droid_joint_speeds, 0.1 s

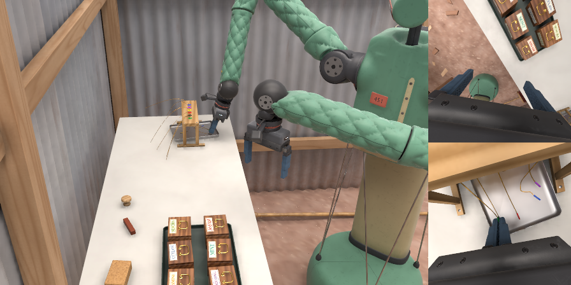R joints 14 126 -66 135 47 -30 100, 335 -695 829, 24 -24 -94, -71 -70 0, 2. L joints 94 15 -80 88 -87 101 -107, 783 -114 1092, 0 0 -100, 0 -100 0, 110. Torso joints 616. Camera 1665 442 1740, -67 -56 -49, -65 76 0

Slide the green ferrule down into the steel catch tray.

[-0.18, 0.03, 0.11, -0.03, 0.27, 0.09, -0.18, 0.96, 0.00, 0.00, 0.00, 0.01, 0.00, 0.00, 0.01, 0.00, 0.001]
